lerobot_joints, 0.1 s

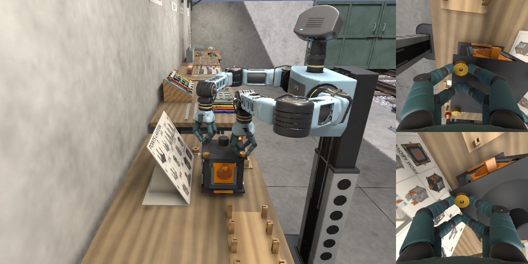R joints 89 16 -90 84 -91 85 94, 493 2 197, 3 8 -100, -90 44 1, 19, tips 18 -17 131, 19 18 131, -19 5 127, -19 -6 126. L joints 101 50 -101 132 95 -78 -94, 340 117 198, -1 -8 -100, 100 9 -2, 18, tips 19 15 130, 19 -19 131, -19 -6 127, -19 6 127. Torso joints 738. Base. Camera 492 1059 676, 2 -92 -39, -100 -2 0
{"right_j1.pos": 89.3, "right_j2.pos": 16.1, "right_j3.pos": -89.5, "right_j4.pos": 83.7, "right_j5.pos": -90.8, "right_j6.pos": 85.5, "right_j7.pos": 93.6, "right_grip.pos": 17, "right_thumb_x.pos": 18.2, "right_thumb_y.pos": -17.4, "right_thumb_z.pos": 130.8, "right_index_x.pos": 18.6, "right_index_y.pos": 17.7, "right_index_z.pos": 131.2, "right_middle_x.pos": -18.6, "right_middle_y.pos": 5.3, "right_middle_z.pos": 126.8, "right_ring_x.pos": -18.6, "right_ring_y.pos": -6.2, "right_ring_z.pos": 126.5, "left_j1.pos": 101.2, "left_j2.pos": 50.5, "left_j3.pos": -101.5, "left_j4.pos": 132.3, "left_j5.pos": 94.6, "left_j6.pos": -78.4, "left_j7.pos": -94.1, "left_grip.pos": 16, "left_thumb_x.pos": 18.5, "left_thumb_y.pos": 15.4, "left_thumb_z.pos": 130.3, "left_index_x.pos": 18.6, "left_index_y.pos": -19.2, "left_index_z.pos": 131.0, "left_middle_x.pos": -18.6, "left_middle_y.pos": -5.5, "left_middle_z.pos": 126.6, "left_ring_x.pos": -18.6, "left_ring_y.pos": 5.9, "left_ring_z.pos": 126.7, "t1.pos": 737.7, "forward.pos": 0.0, "left.pos": 0.0, "turn_left.pos": 0.0}

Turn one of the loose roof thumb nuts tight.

{"right_j1.pos": 90.4, "right_j2.pos": 15.9, "right_j3.pos": -90.8, "right_j4.pos": 83.8, "right_j5.pos": -92.9, "right_j6.pos": 86.0, "right_j7.pos": 131.9, "right_grip.pos": 4, "right_thumb_x.pos": 18.4, "right_thumb_y.pos": -1.7, "right_thumb_z.pos": 123.9, "right_index_x.pos": 18.6, "right_index_y.pos": -6.9, "right_index_z.pos": 120.2, "right_middle_x.pos": -18.6, "right_middle_y.pos": -4.5, "right_middle_z.pos": 121.8, "right_ring_x.pos": -18.6, "right_ring_y.pos": 3.5, "right_ring_z.pos": 121.6, "left_j1.pos": 99.8, "left_j2.pos": 50.0, "left_j3.pos": -100.1, "left_j4.pos": 132.1, "left_j5.pos": 96.8, "left_j6.pos": -80.9, "left_j7.pos": -131.9, "left_grip.pos": 3, "left_thumb_x.pos": 18.6, "left_thumb_y.pos": 1.6, "left_thumb_z.pos": 124.8, "left_index_x.pos": 18.6, "left_index_y.pos": 4.8, "left_index_z.pos": 120.7, "left_middle_x.pos": -18.6, "left_middle_y.pos": 3.3, "left_middle_z.pos": 121.7, "left_ring_x.pos": -18.6, "left_ring_y.pos": -3.9, "left_ring_z.pos": 121.6, "t1.pos": 737.4, "forward.pos": -0.1, "left.pos": 0.2, "turn_left.pos": 0.0}
